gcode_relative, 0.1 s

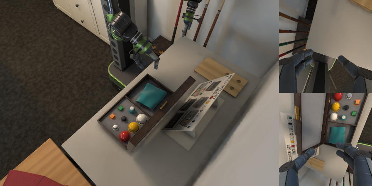R 567 -430 374, 32 3 -95, -92 -24 -32, 55, tips 0 -37 145, 12 36 147, -12 35 146. L 441 116 142, 0 0 -100, 26 -97 0, 65, tips 0 42 145, 12 -41 146, -12 -40 147. Base. Camera 946 -882 1120, -36 36 -86, 74 68 -3

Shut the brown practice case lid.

T1 G91 G1 X16.5 Y-8.7 Z13.6 A-2.0 B0.4 C-0.2 S55.2
T2 G91 G1 X0.0 Y0.0 Z0.0 A0.0 B0.0 C0.0 S65.5
